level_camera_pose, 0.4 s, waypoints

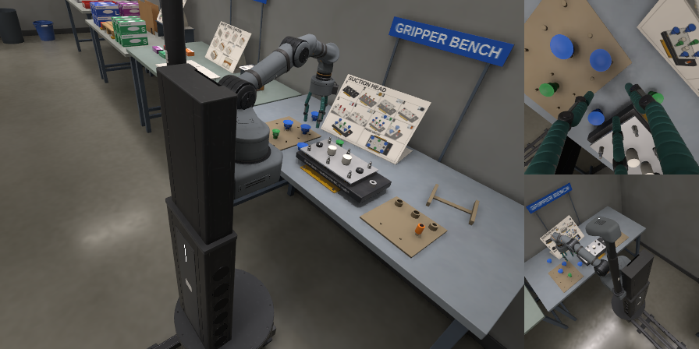R 296 628 1299, 0 100 -1, 77 1 63, 72. Base. Camera 748, 5 59 80, 100 -8 0
R574657575500600499577501563072 B500500500

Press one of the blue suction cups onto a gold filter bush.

R570663595500600500561500579072
